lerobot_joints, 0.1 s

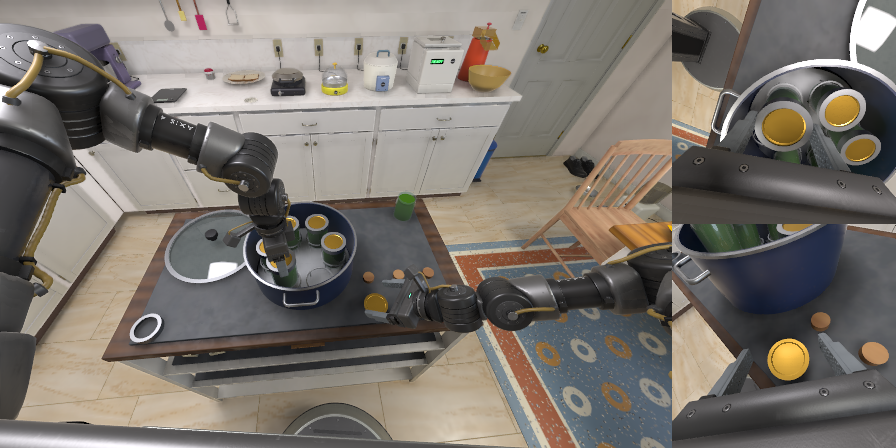R joints 70 44 -121 122 3 -30 -113, 432 -99 72, 38 66 -64, 87 -50 0, 91. L joints 109 18 -126 111 -56 7 -69, 479 160 168, 0 0 -100, 93 36 0, 72. Torso joints 809. Camera 130 4 684, 68 3 -73, 4 -100 0
{"right_j1.pos": 70.0, "right_j2.pos": 44.4, "right_j3.pos": -121.3, "right_j4.pos": 122.4, "right_j5.pos": 3.4, "right_j6.pos": -29.5, "right_j7.pos": -112.9, "right_grip.pos": 83, "left_j1.pos": 109.2, "left_j2.pos": 17.6, "left_j3.pos": -125.9, "left_j4.pos": 111.3, "left_j5.pos": -56.3, "left_j6.pos": 7.1, "left_j7.pos": -68.8, "left_grip.pos": 65, "t1.pos": 809.2}

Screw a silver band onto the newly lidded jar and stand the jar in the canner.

{"right_j1.pos": 68.7, "right_j2.pos": 43.9, "right_j3.pos": -121.2, "right_j4.pos": 121.1, "right_j5.pos": 4.3, "right_j6.pos": -29.0, "right_j7.pos": -113.9, "right_grip.pos": 72, "left_j1.pos": 108.2, "left_j2.pos": 17.7, "left_j3.pos": -125.8, "left_j4.pos": 110.9, "left_j5.pos": -56.4, "left_j6.pos": 6.4, "left_j7.pos": -65.2, "left_grip.pos": 57, "t1.pos": 809.1}
